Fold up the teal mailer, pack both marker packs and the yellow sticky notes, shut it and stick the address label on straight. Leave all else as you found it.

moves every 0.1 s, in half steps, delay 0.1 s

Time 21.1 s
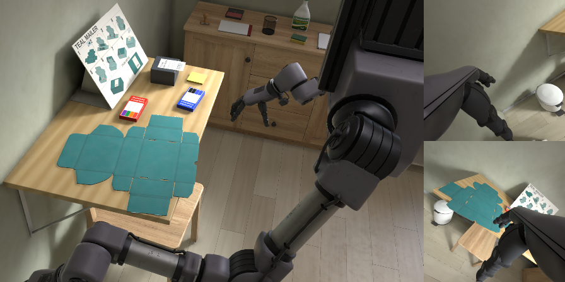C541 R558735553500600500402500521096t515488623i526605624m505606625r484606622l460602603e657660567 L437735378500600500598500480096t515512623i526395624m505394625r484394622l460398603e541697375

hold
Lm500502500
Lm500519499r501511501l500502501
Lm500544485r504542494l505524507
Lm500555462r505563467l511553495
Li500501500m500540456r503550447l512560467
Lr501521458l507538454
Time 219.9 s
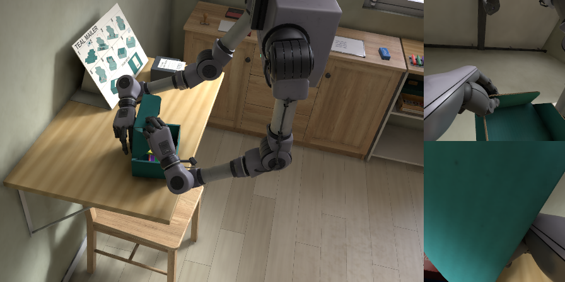C541 R457774554521591463486465407096t515488623i525597627m505606625r489540566l473538559e520716607 L474734538442508581511599498000t514455622i521444624m505442624r488457556l472460550e574727505

Ri500499500 L502512501499500491500
Lt506470482i499518491m500522488
hold
Lt506471483i499517491
L506510500497502490500t503485493i499509496m500511495
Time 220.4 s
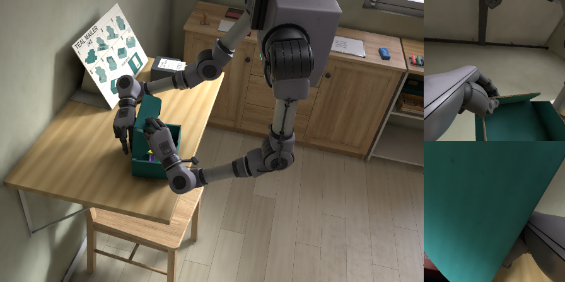C541 R457774554521591463486465407096t515487623i525597626m505606625r489540566l473538559e520716607 L475736538443511581516599498000t513456622i521445623m505441624r488457556l472460550e575727506

L511514498498506482500t500501500i500500501m500501500
R502500501 L513518498497506478500i500499500m500499500
L509520499497502480500m500501500
L506520500499500480500
L504518501498500476500t501500500i500499500m500504499
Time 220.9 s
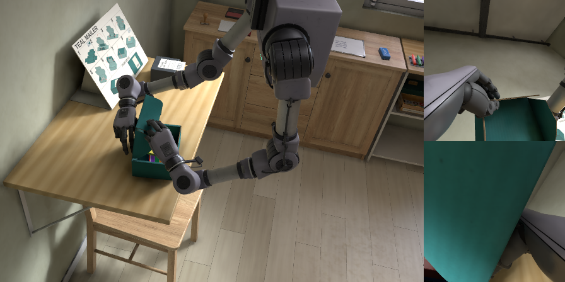C541 R457774554521591463486465407096t515487623i525597626m505606625r489540566l473538559e520716607 L477738537446519582528596497005t512459622i521444624m505434626r488457556l472460550e579727504

L503516503497500473500t501504500i500495500m500502498
L501516503496500471500t503509500i501492501r500502504l500502504
L501514503497500467500t503510501m500506497r500501505l500501504
L501512503497500467500t504510501i500495501m500508497r500502506l501502505
L504506501495498466500t503510501i501493501m500504497r500501505l500501505
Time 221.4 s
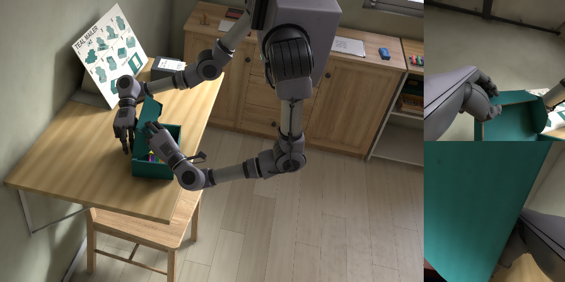C541 R457774554521591463486465407096t515487623i525597626m505606625r489540566l473538559e520716607 L478741537452532582549587495022t514470623i522436625m505429626r488458560l473461554e584726503

L508500501493496466500t501505501r500501505
L534500500492492465500t499503500i501493500m500498499l500500503
L569504498492492465500m500497500
Ri501505499 L585504495492494469500t499504500i501494500m500494500
Ri501508498 L578500497493494472500t500503500i500496500m500493501
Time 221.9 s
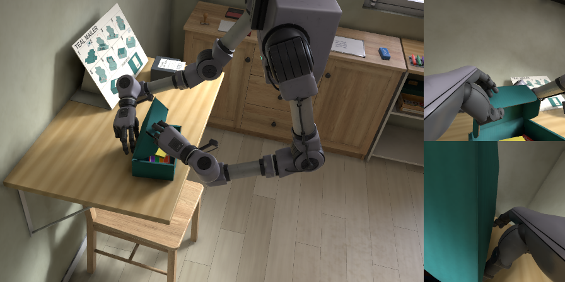C541 R457774554521591463486465407096t515487623i525596627m505606625r489540566l473538559e520716607 L488742537461550577573568493034t515477624i523427625m505428624r489460566l473462559e597722502

Ri501509497 L558484498495496479500t500505500i500495500m500492501
Ri501506498 L543462499497498486500t500502500i500498500m500494501
L520448497498500493500t500505500i500496500m500496501
Ri500501500 L503442499t500507500i501493500m500495500
L489442500t500510500i501490500m500493500
